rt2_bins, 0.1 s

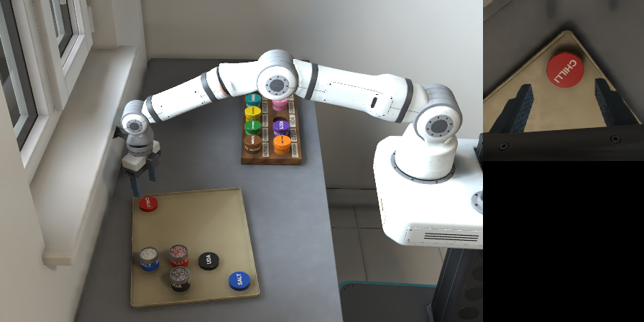R 797 22 83, 0 -1 -100, -40 -92 1, 66. Base. Camera 449 1318 1196, 5 -79 -62, -100 -7 0

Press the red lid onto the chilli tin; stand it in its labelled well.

0 128 128 128 128 128 128 103 128 128 128
